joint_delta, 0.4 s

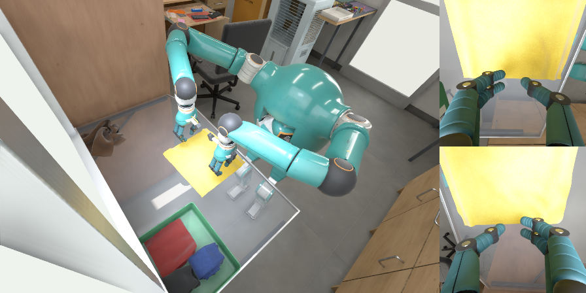R joints 124 82 -89 118 106 -84 62, 446 -227 905, -4 -1 -100, 100 -2 -4, 25, tips 0 -22 145, 12 21 147, -12 21 147. L joints 128 41 -84 98 -73 85 -98, 446 -18 906, -5 1 -100, -100 3 5, 26, tips 0 22 145, 12 -20 147, -12 -21 146. Torso joints 378. Base. Camera 814 228 1574, -50 -38 -78, -71 69 12

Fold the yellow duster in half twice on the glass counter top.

R478503492526475525513501t500500500i500500500m500500500 L490502481528484472527499t500500500i500500500m500500501 T499 B500500500
